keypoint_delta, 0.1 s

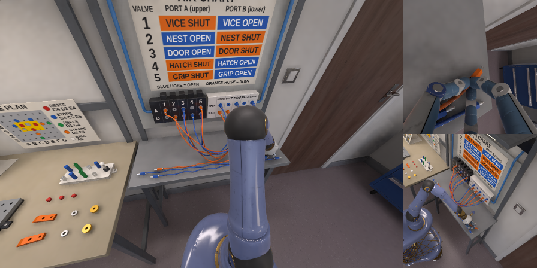R 405 587 535, 52 72 46, 84 -35 -41, 1, tips 0 -8 146, 6 3 146, -8 7 148. Base. Head -10 41. Camera 617, 0 66 75, 100 0 0

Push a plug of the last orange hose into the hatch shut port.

R499492499503499498496502501t500506497i493496496m508493495 B500500500
